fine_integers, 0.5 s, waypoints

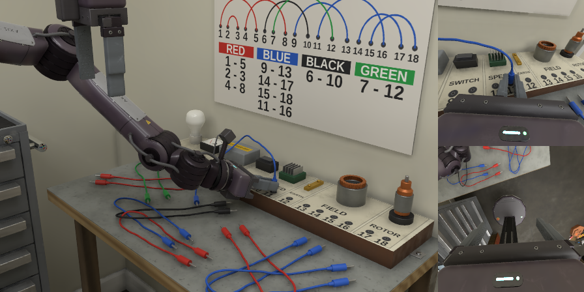R 300 -53 380, 0 0 -100, 0 -100 0, 110. L 724 108 61, 94 -10 -34, -11 -99 0, 12. Base. Camera 106 -675 512, 49 80 -34, 85 -52 0
30036,-5276,37974,31415,-9,23,11000,72374,10780,6068,25136,-1383,17691,1150,0,0,0

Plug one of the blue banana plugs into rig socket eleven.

30286,-5263,37909,31407,-8,-37,11000,72528,10753,4327,25342,-1485,17410,0,16,-3,-4
